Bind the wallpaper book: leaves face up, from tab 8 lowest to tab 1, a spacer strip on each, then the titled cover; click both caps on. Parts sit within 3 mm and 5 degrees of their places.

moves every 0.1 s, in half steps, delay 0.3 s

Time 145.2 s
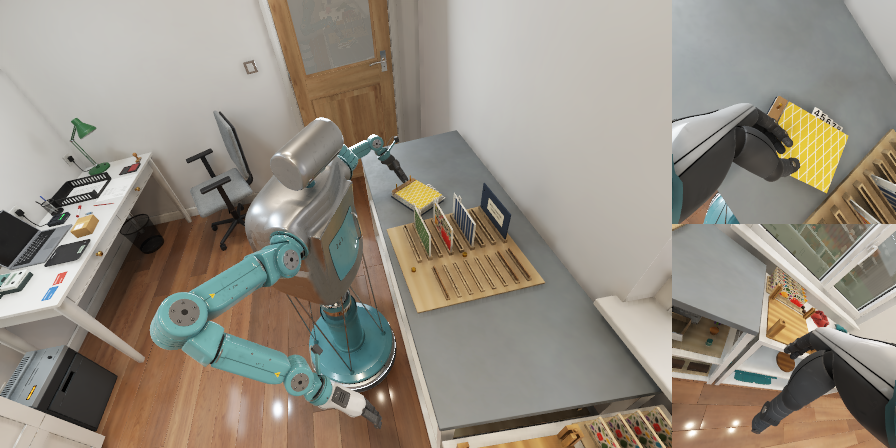C543 R467731315500600500593500462096t515488623i521606624m504606625e392634333 L536743559544554428477429433019t515470624i521437625m504437625e438711553

L502514419515538458500
L499512431509538460500
L496508441506536463500
L493506453503534466500
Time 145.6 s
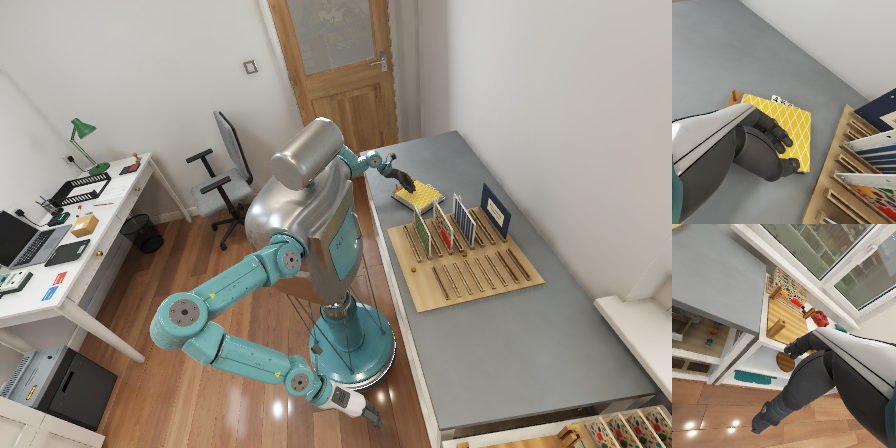C543 R467731315500600500593500462096t515488623i521606624m504606625e392634333 L538746540542554427441455433019t515470624i521437625m504437625e432717541

L491504458500534467500e495494502
L490504460497536468500e504494511
L490504460496536470500
L492502461496534470500e520522490
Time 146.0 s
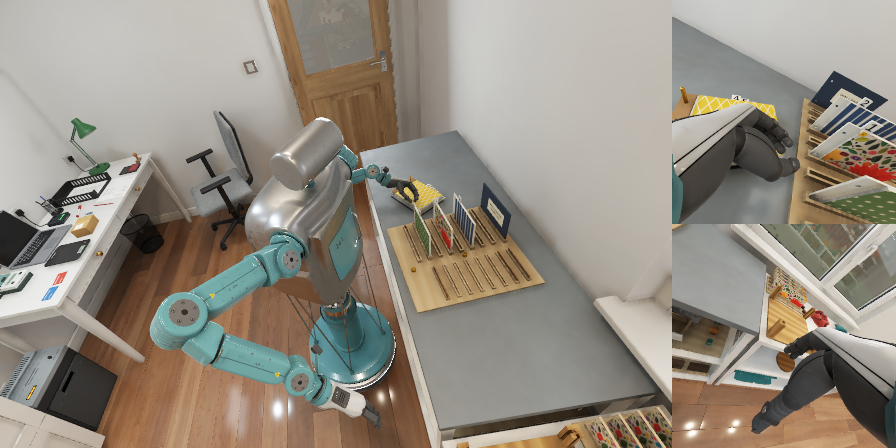C543 R467731315500600500593500462096t515488623i521606624m504606625e392634333 L537748527535547419417476450019t515470624i521437625m504437625e429717538

L493504462495530473500e522516501
L497504468498522481500e516506512
L500506476498512490500e511502509
L500504485500506496500e505500504
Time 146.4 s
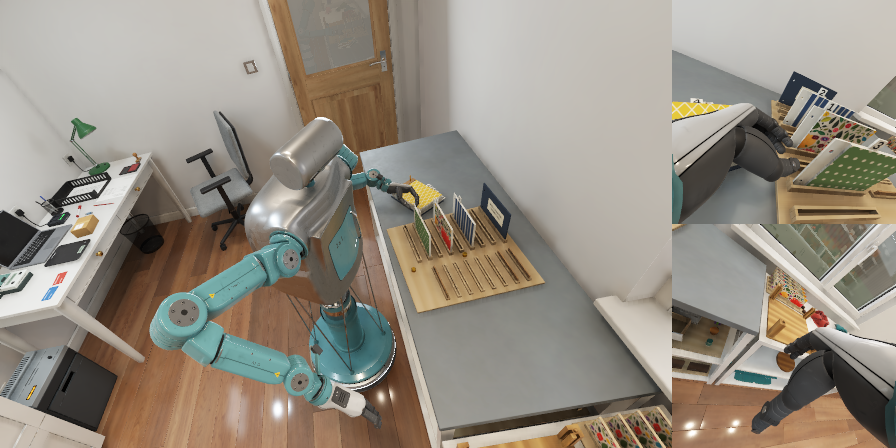C543 R467731315500600500593500462096t515488623i521606624m504606625e392634332 L535748519524538411404496473019t515470624i521437625m504437625e432720537

L501502494
hold
hold
hold
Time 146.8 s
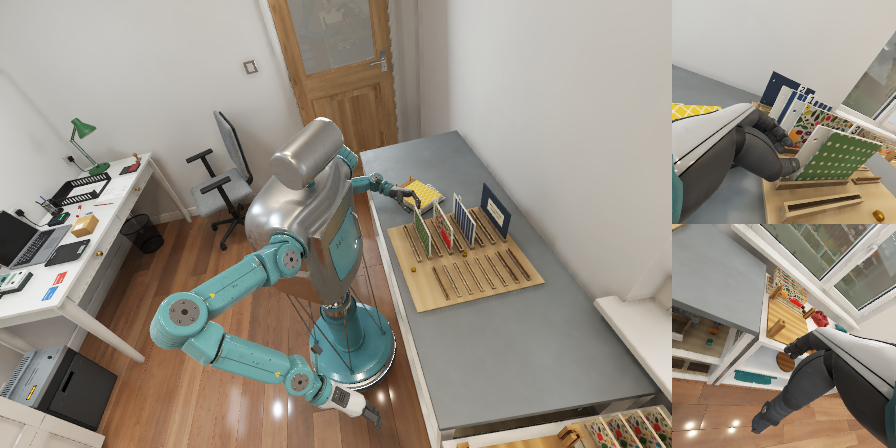C543 R467731315500600500593500462096t515488623i521606624m504606625e392634332 L535749514518536409402502481019t515470624i521437625m504437625e434720539

L503504488t500496500i500504500m500505500e501496507
L505510476e500492513
L505512469i500504500m500505500e501496507
L504512471t500497500i500504500m500505500
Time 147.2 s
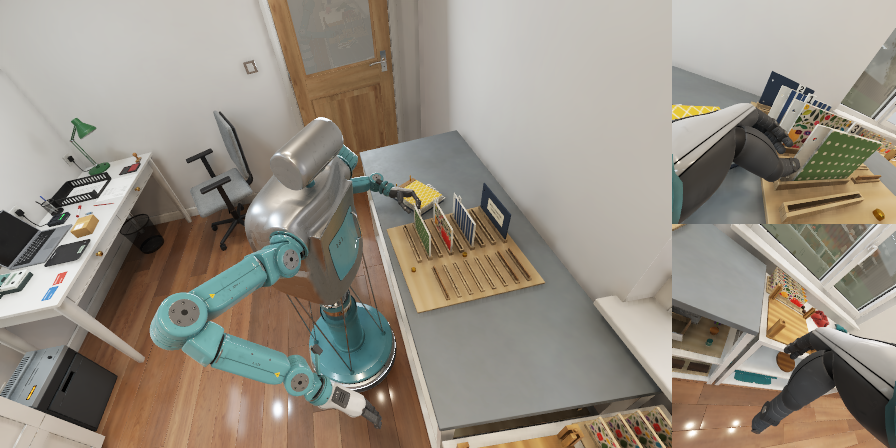C543 R467731315500600500593500462096t515488623i521606624m504606625e392634332 L535749513518536409402502481018t515469624i521437625m504437625e434719539

L504508478t500497500i500504500m500505500
L503504488i500504500m500505500
L502502496t499497500i500505500m500505500
Lt499497500i500505500m500504500
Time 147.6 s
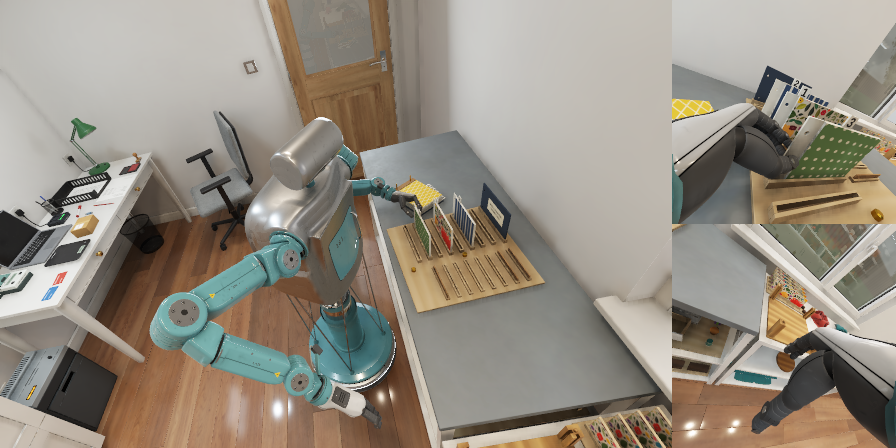C543 R467731315500600500593500462096t515488623i521606624m504606625e392634332 L536751507518536408402502481007t516465624i521442625m504444625e434720540

Lt500497501i500505500m500501500
Lt501494498i499504498m500503498
Lt502479491i499513493m501508495
Lt505466481i498521488m501513493
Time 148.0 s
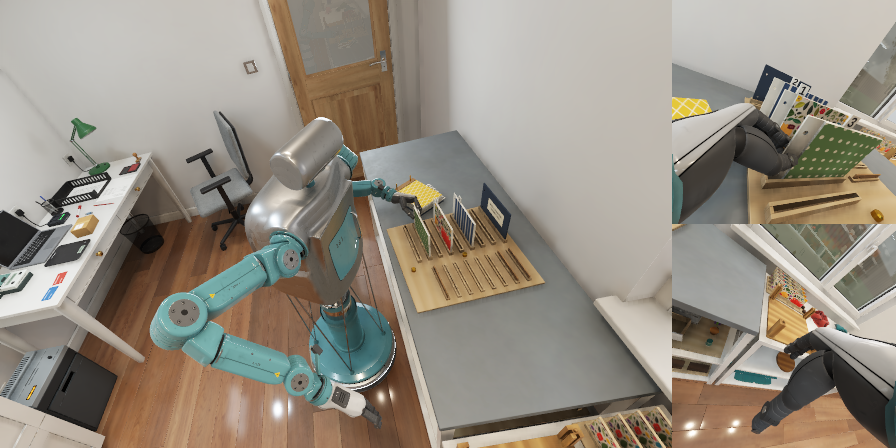C543 R467731315500600500593500462096t515488623i521606624m504606625e392634332 L536751507518536409402502481001t515463625i521447626m504447626e434720539

Lt505463479i498523487m501514492
Lt505464479i497524487m502515492
hold
L500494500
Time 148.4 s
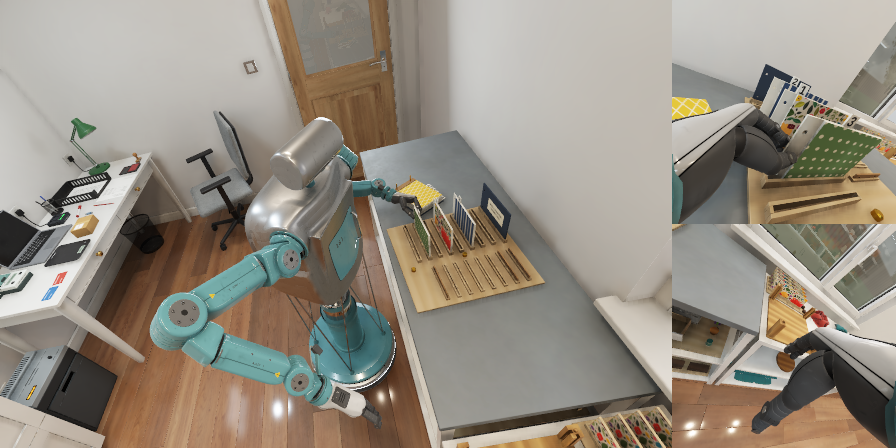C543 R467731315500600500593500462096t515488623i521606624m504606625e392634332 L536752507518536409402502481000t515460623i521449624m503448625e434720539

L502482501i498524486
L502460501
L500436500
L502422501499500502500
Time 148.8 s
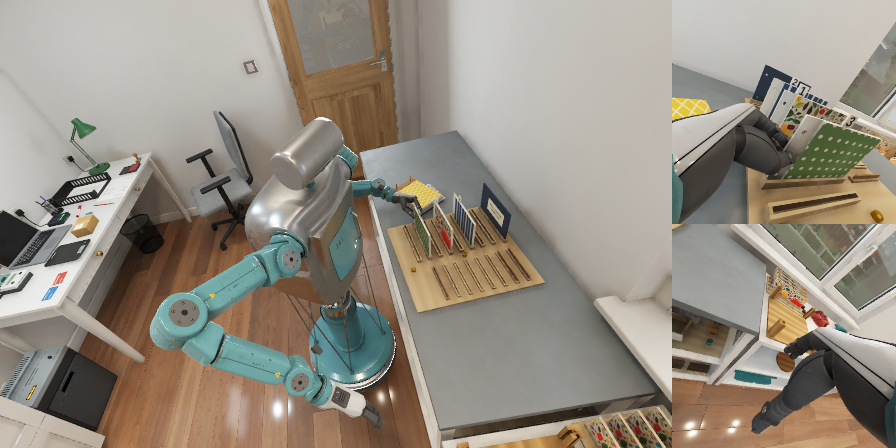C543 R467731315500600500593500462096t515488623i521606624m504606625e392634332 L536750507519536409402502481000t515460623i521449625m502449625e434719540

L504420502
L515426507495502506500
L526440514491502514500
L544456525487504523500e557466568
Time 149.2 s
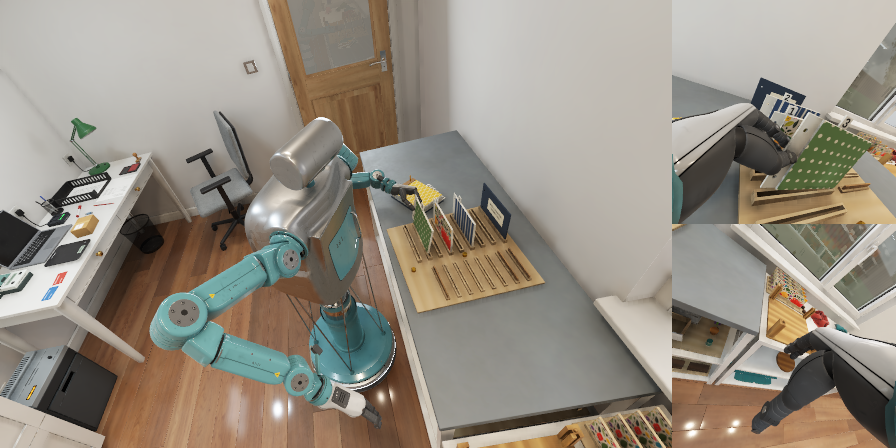C543 R467731315500600500593500462096t515488623i521606624m504606625e392634332 L537735507518536409402501481000t516460623i521449625m502450624e433713547

L558468538481504531500e579466572
L563474553479506536500
L556480570480506539500
L538488586480504539500
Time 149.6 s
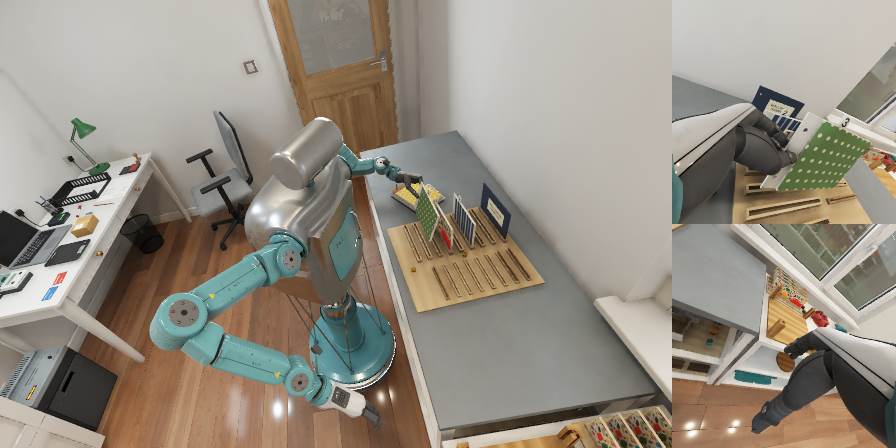C543 R467731315500600500593500462096t515488623i521606624m504606625e392634332 L545725512510531405402484484000t516460623i521449625m502450624e444705561

L515494602482502540500
L495500616482500538500t503464479i498525486m503512493
L476510623485498537500e521482512
L463520624488494536500e515490507
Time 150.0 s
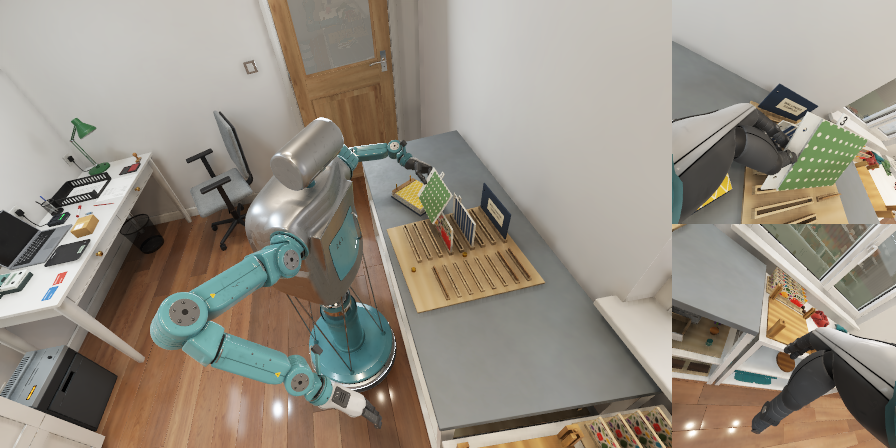C543 R467731315500600500593500462096t515488623i521606624m504606625e392634333 L553722530500518402411455492000t516460623i521448625m502451624e458699569

L454530620488490536500e513482510
L449540615490488537500e516488508
L446548607491488542500e526494505
L449552591492486547500
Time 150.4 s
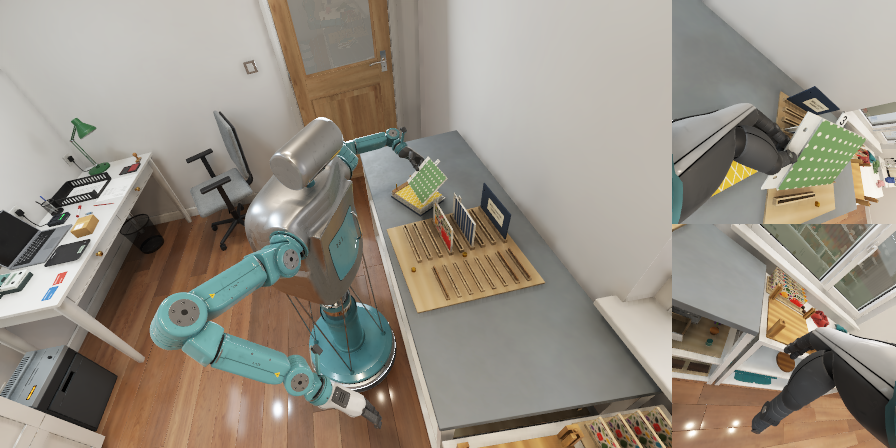C543 R467731315500600500593500462096t515488623i521606624m504606625e392634332 L546725555501507400427432495000t516460623i521448625m505450624e462696572

L457554568491484549500
L468552545492484551500
L477550522495486553500
L486544507497488549500m500511494
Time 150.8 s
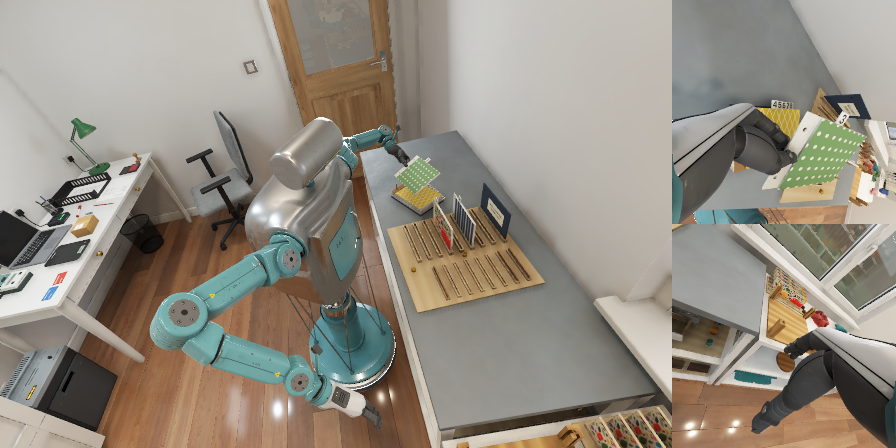C543 R467731315500600500593500462096t515488623i521606624m504606625e392634332 L537734575511501401452412494000t516460623i521448625m505450624e468694573

L490540498497488545500
L494536493497490536500
L499532493499494526500
L501526494499496517500
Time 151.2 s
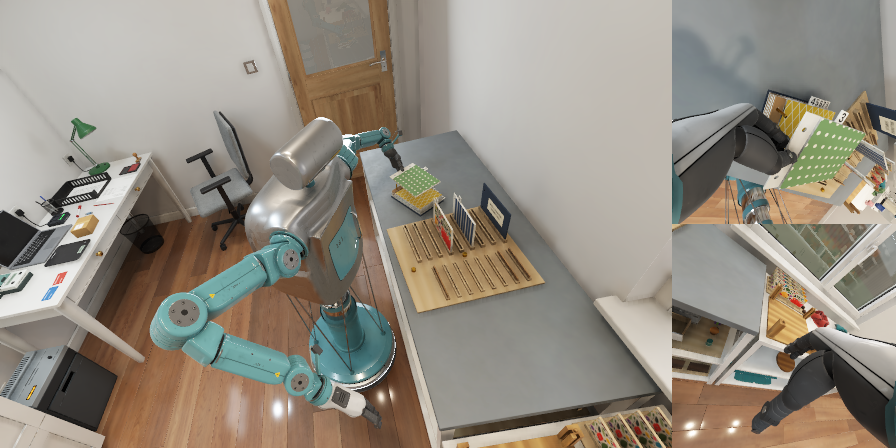C543 R467731315500600500593500462096t515488623i521606624m504606625e392634332 L533744577520503402487401494000t516460623i521448625m503450625e473692574

L499522497500498509500
L499514497
hold
L500502500500500500500
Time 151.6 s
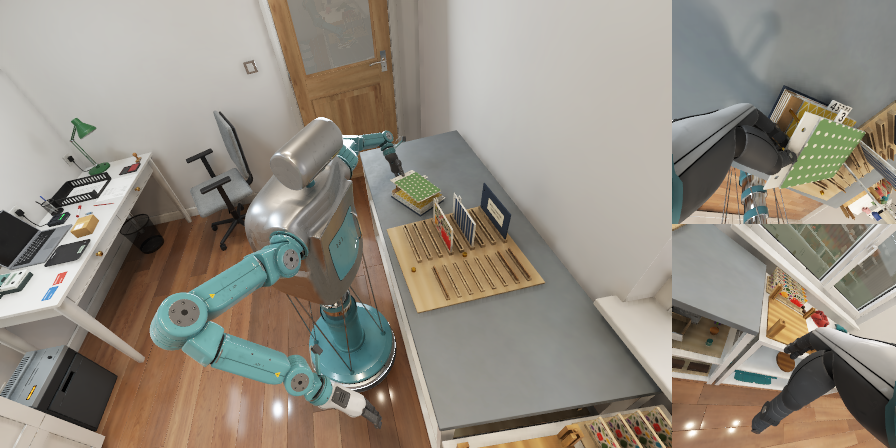C543 R467731315500600500593500462096t515488623i521606624m504606625e392634332 L533750576523505403501400495000t516460623i521448625m503450625e476693574

hold
hold
hold
L500500500503500499500
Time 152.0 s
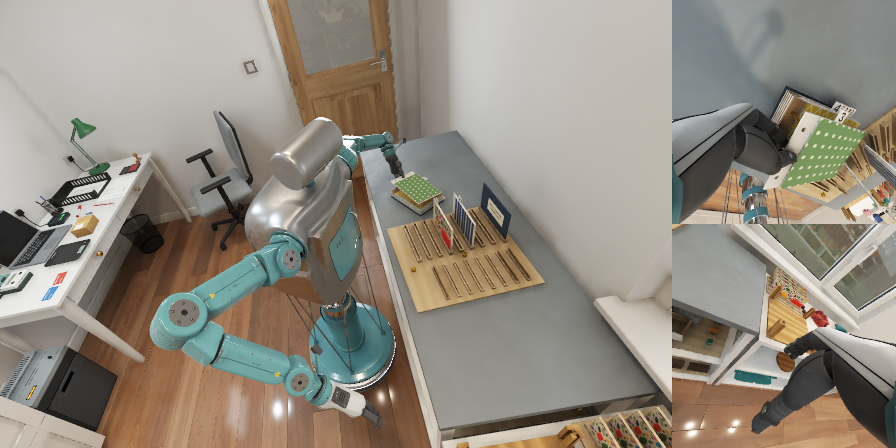C543 R467731315500600500593500462096t515488623i521606624m504606625e392634332 L533751576523505403501400495000t516460623i521448625m503450625e477693573

L500500500506498496500t502464479
L500502500507498494500
L500502500510498493500
L501502498510498493500
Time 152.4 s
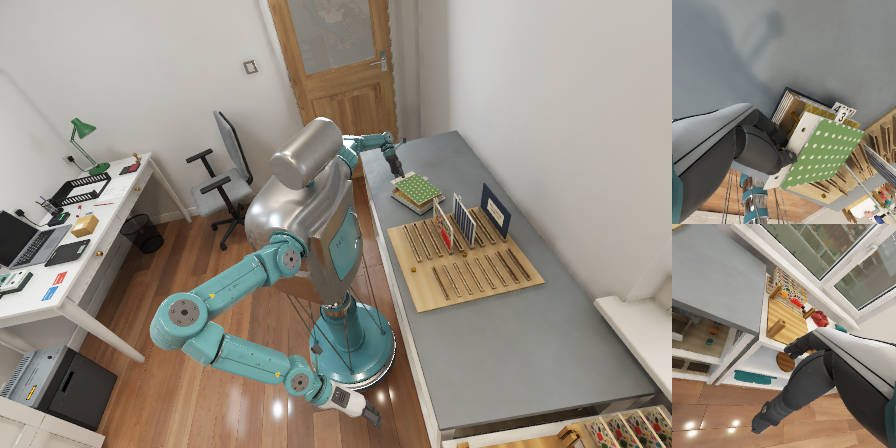C543 R467731315500600500593500462096t515488623i521606624m504606625e392634332 L533751576523507403501400493000t516460623i521448625m503450625e475693574

L501500498510498493500e476488504
L500502500507498494500
L500506500
L500510500501500498500
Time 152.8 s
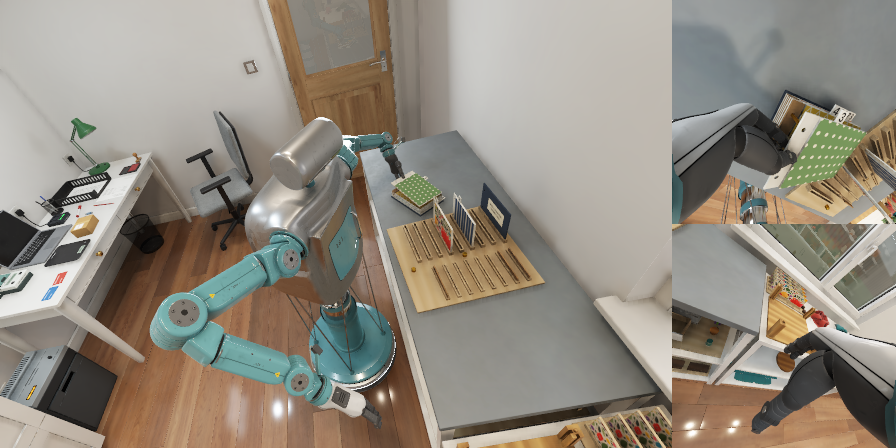C543 R467731315500600500593500462096t515488623i521606624m504606625e392634332 L534751576525513404496401486000t516460623i521448625m503450625e470692574

L500510500
L500510500
L500510500
L500508500
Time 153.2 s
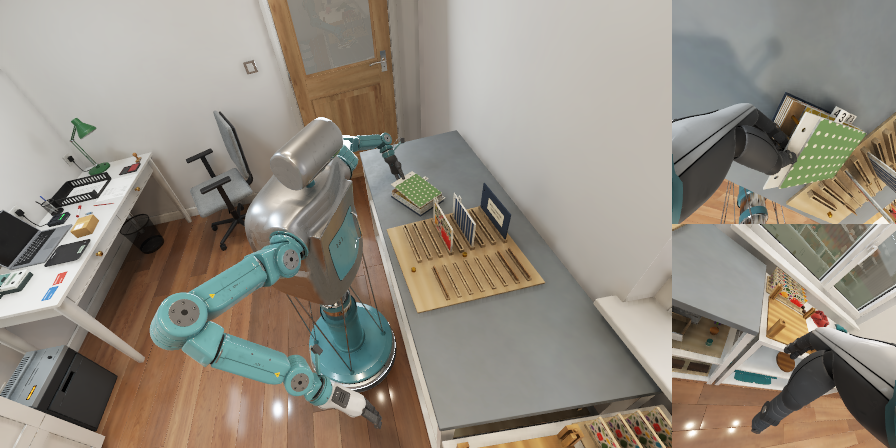C543 R467731315500600500593500462096t515488623i521606624m504606625e392634332 L534753576525514404495401484000t516460623i521448625m503450625e469692574

hold
Lt501464479i498525485m503512493
hold
hold
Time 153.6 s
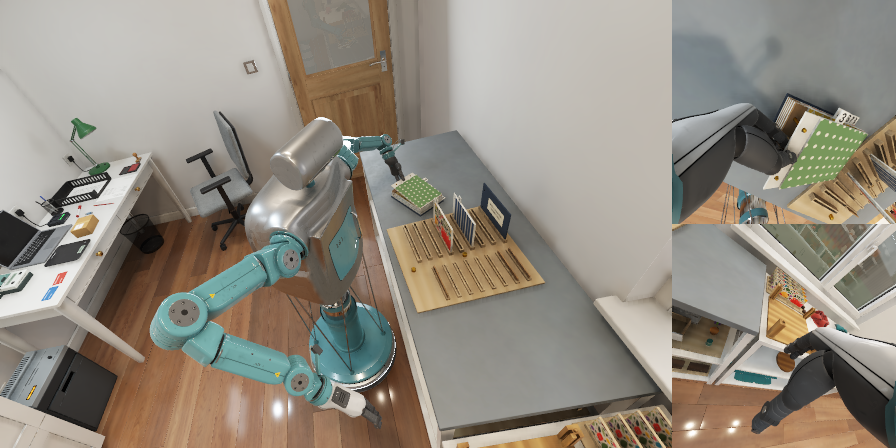C543 R467731315500600500593500462096t515488623i521606624m504606625e392634332 L534755576525514404495401484000t516460623i521448625m503450625e470693574

L500500500502500501500t500480492i499513494m502507497
L500500500503500503500t501500500i500500501m501500500
L498498499513500510500t500501500i500499500m500499500e487488505
L498496499520500514500t500501500i500498500m500498500
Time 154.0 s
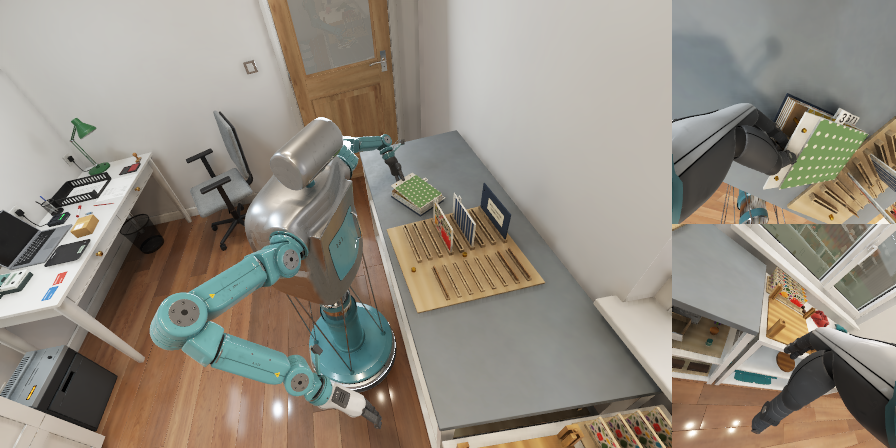C543 R467731315500600500593500462096t515488623i521606624m504606625e392634332 L534755576525515404495402483000t515460623i521448625m502450625e470693574

L496494505517500510500t500501499i500498499m500498499e481492502
L491496514t500502499i500497499m500498499
L485496522t500506500i500494500m500491500e496514494
L482492529t500505500m501492500e503504499
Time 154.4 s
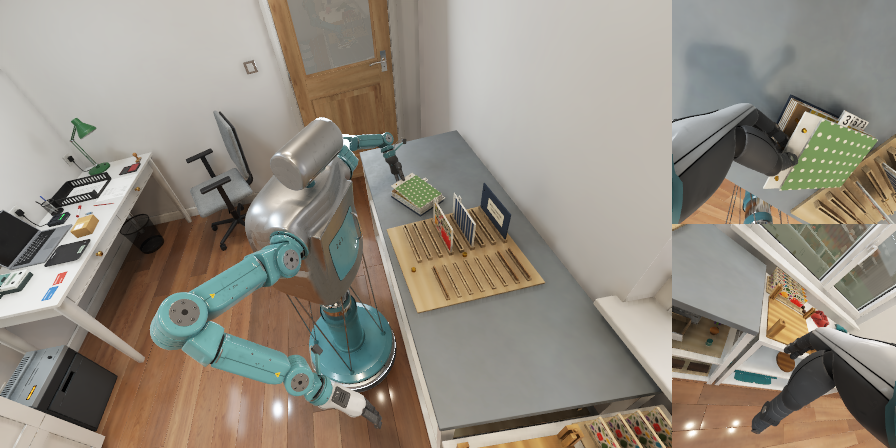C543 R467731315500600500593500462096t515488623i521606624m504606625e392634333 L533755576524527407502404473002t515463624i521446625m502448625e467690575

L479482530t500502501m501494501e501494503
L480474528m502498501e496496500
L487482518e498502499
Lm501500500
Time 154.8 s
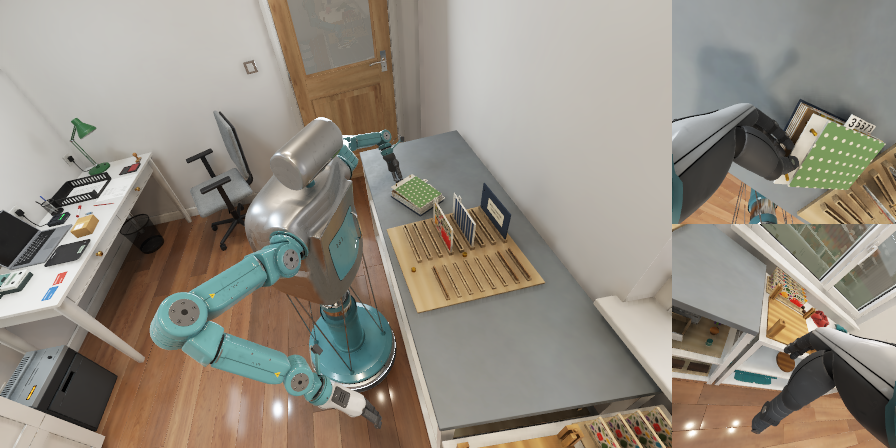C543 R467731315500600500593500462096t515488623i521606624m504606625e392634332 L530753582524527407503404472013t515468624i521440625m502440625e467691574

hold
hold
hold
L499492497500502496500t500503500i500497500m500497500
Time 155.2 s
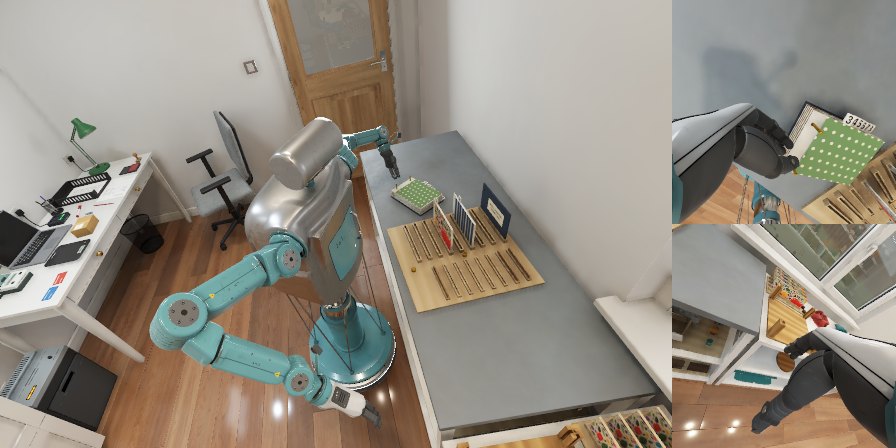C543 R467731315500600500593500462096t515488623i521606624m504606625e392634332 L528750584524527407503404472013t515467624i521440625m504439625e466691574

L497486492501506489500
L496476480502510481500e465514490
L495464469504516473500e454522485
L493454453503522464500e442526478
L497452435505526456500e442538469
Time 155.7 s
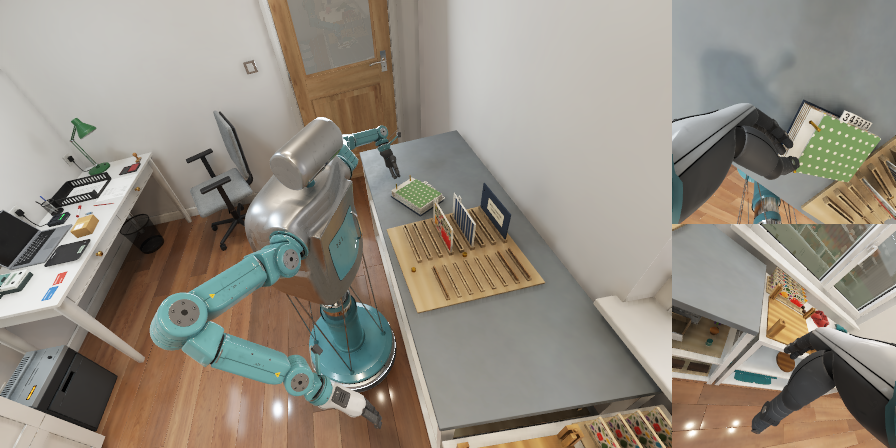C543 R467731315500600500593500462096t515488623i521606624m504606625e392634332 L528748583522527406497404472017t515469624i521437625m504437625e463692573

L503462413507528452500e444550459
L507476395509530451500e450550455
L511494380511530457500
L518508370511528461500
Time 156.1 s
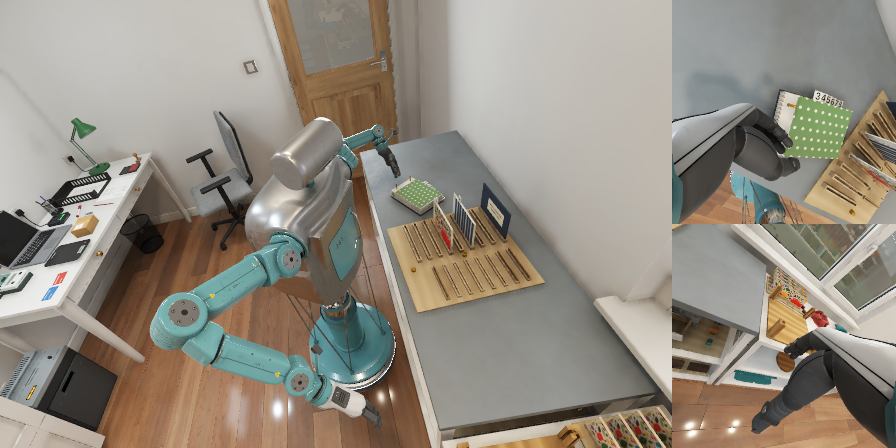C543 R467731315500600500593500462096t515488623i521606624m504606625e392634332 L527739572514526404466410471018t515470624i521437625m504436625e450700567

L522522367511524466500
L524528366512522468500
L524532366513522471500
L526532367514520474500e502532472
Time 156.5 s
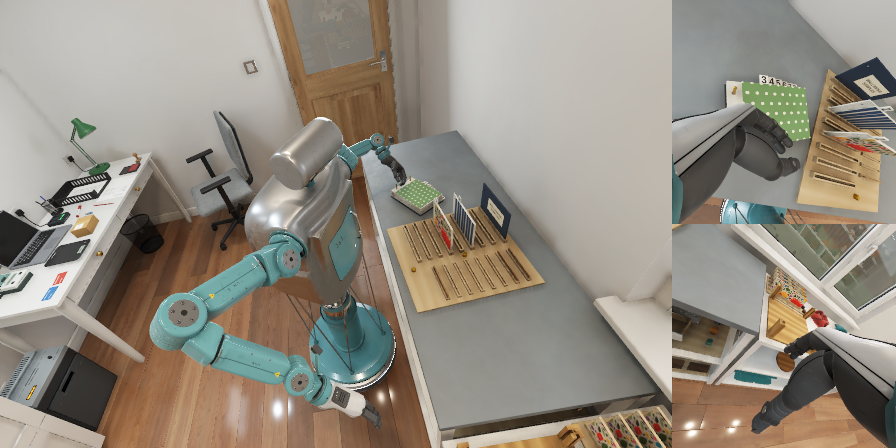C543 R467731315500600500593500462096t515488623i521606624m504606625e392634332 L529739546503532405435428474019t515470624i521437625m504436625e443710557

L525532369515520476500e512528479
L524532368519520478500
L524528368521520479500
L524524368522518481500
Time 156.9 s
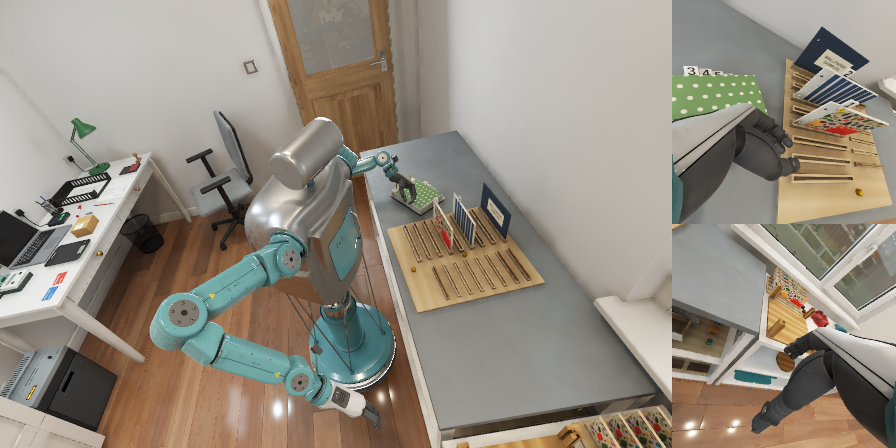C543 R467731315500600500593500462096t515488623i521606624m504606625e392634333 L534745518496542409419446479019t515470624i521437625m504436625e444717551

L521520373525516483500
L520514381529516485500e558550452
L518508385532514488500
L516506389536512488500
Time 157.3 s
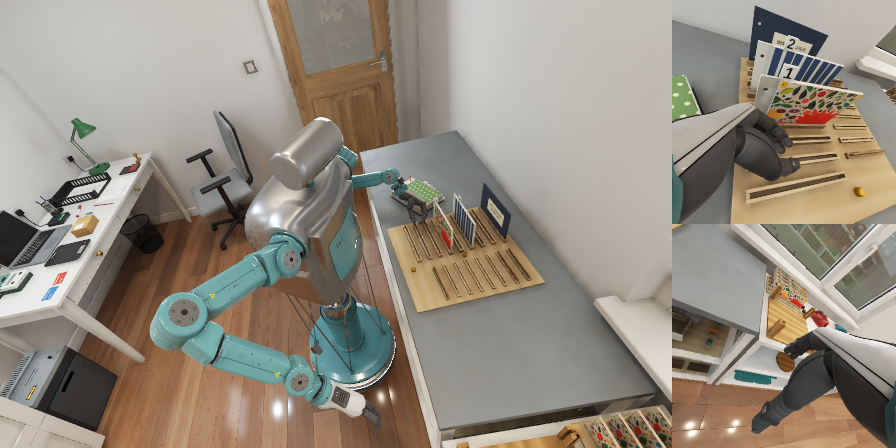C543 R467731315500600500593500462096t515488623i521606624m504606625e392634333 L539751491490556418409461484019t515470624i521437625m504436625e452726544

L515504390541510488500
L513500391543510487500
L511498390550510488500
L509498390553508489500e609510398
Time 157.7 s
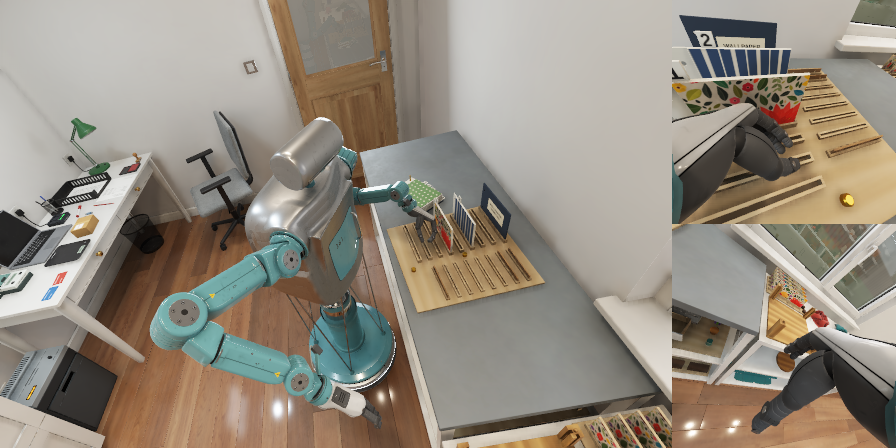C543 R467731315500600500593500462096t515488623i521606624m504606625e392634333 L542754467489575435405474486019t515470624i521437625m504436625e467736530

L508500396554506488500e613494402
L506502406552506489500e591486399
L503504422544504491500
L501506441535504492500
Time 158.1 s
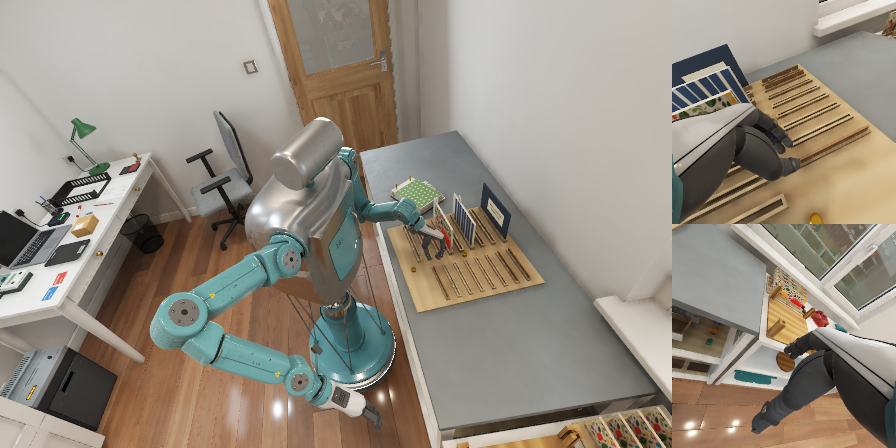C543 R467731315500600500593500462096t515488623i521606624m504606625e392634332 L545754445493594467402487485019t515470624i521437625m504436625e489739509

L500512462522504495500
L500514480512502497500
L500510491
hold
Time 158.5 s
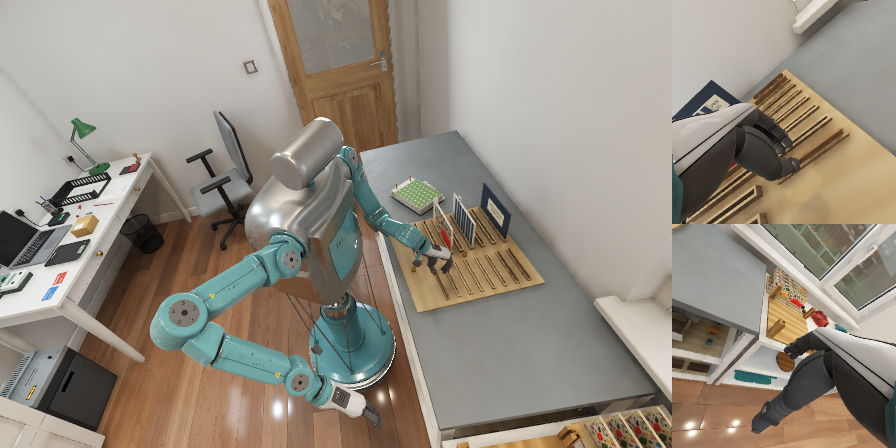C543 R467731315500600500593500462096t515488623i521606624m504606625e392634332 L546756431499600497401499485019t515470624i521437625m504436625e498736492

hold
hold
L500510500t500495500i500504500m500505500
L500522500
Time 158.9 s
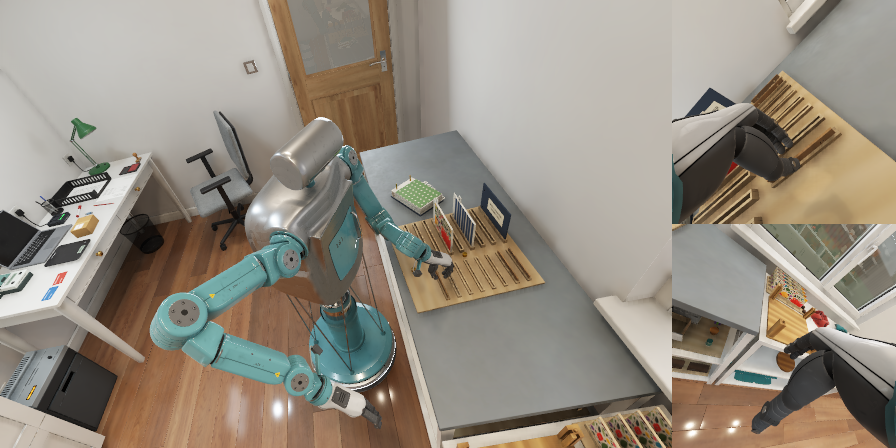C543 R467731315500600500593500462096t515488623i521606624m504606625e392634332 L546758430500600500401500485019t515470624i521437625m504436625e498736491

L500526500t500495500i500504500m500505500
L500524500t500496500i500505500m500506500
L500518500t500496500m500505500
L500510500t500496500i500505500m500506500
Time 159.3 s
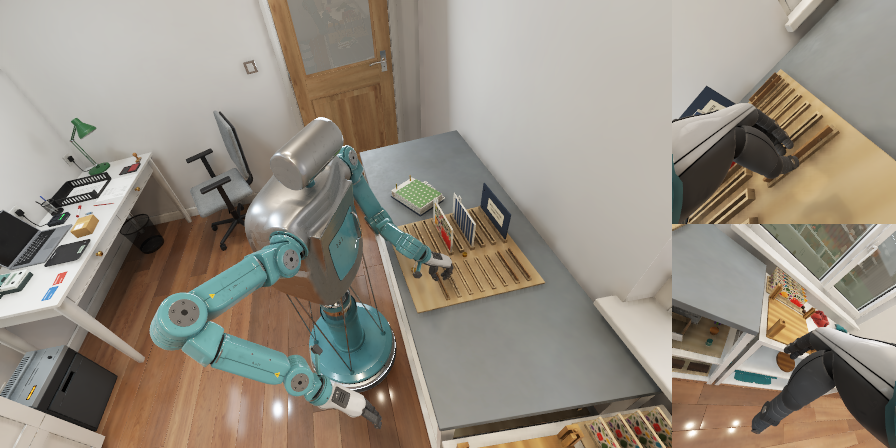C543 R467731315500600500593500462096t515488623i521606624m504606625e392634332 L546761430500600500401500486010t515466624i521440625m504441625e497736491

Lt500496500i500505500m500503500
L500502500i500505500m500500499
Lt500498499i500501499m501502499
Lt500494497i500503498m501504498
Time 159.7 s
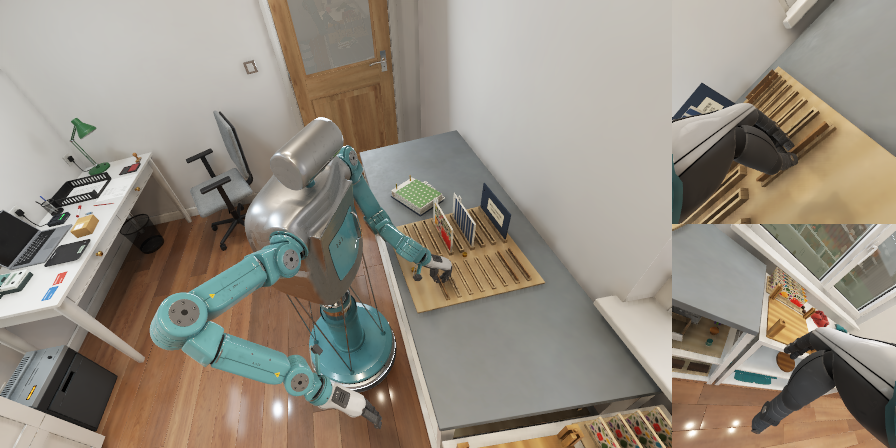C543 R467731315500600500593500462096t515488623i521606624m504606625e392634332 L546763430500600500401500485002t516462625i521445626m504446626e496736492

Lt500492497i500504498
hold
hold
L500488500t501493498
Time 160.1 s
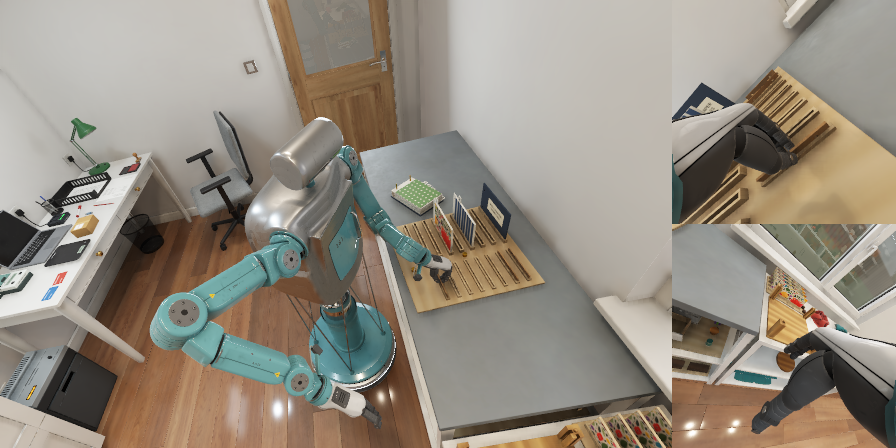C543 R467731315500600500593500462096t515488623i521606624m504606625e392634332 L546764430500600500401500486000t515461624i521446625m504446625e496736492

L500476500
L501466503495500502500
L500462509489498504500
L500466520480498506500
